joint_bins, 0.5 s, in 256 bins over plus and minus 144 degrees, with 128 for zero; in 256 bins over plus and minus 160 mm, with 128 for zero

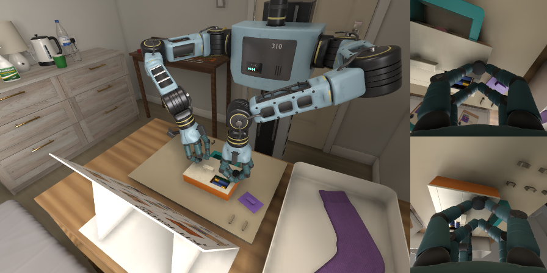R joints 90 40 -103 98 -77 63 39, 461 -78 71, -8 34 -94, -97 -24 0, 18, tips 19 -17 130, 19 17 131, -19 5 127, -19 -6 127. L joints 100 21 -115 91 98 -68 -6, 481 58 65, 2 0 -100, -29 96 0, 18, tips 18 18 130, 19 -17 131, -19 -7 127, -19 4 127. Torso joints 630. Base. Camera 914 242 563, -67 -45 -59, -53 85 -4

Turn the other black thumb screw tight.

132 126 124 139 100 130 206 7 128 128 128 128 128 128 128 128 128 128 128 128 126 127 131 128 127 127 76 7 128 128 128 128 128 128 128 128 128 128 128 128 128 128 128 128
